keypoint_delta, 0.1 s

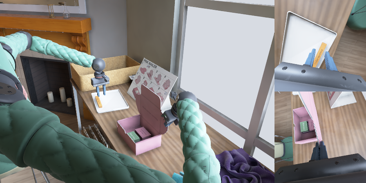R 145 623 898, -26 84 47, 87 0 49, 2. L -243 694 1350, 2 100 -1, -88 1 -48, 32. Base. Camera 796, 0 45 89, 100 0 0

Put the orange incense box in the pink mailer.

R500500500504501503496501498 L474518541494500507500501495 B500500500
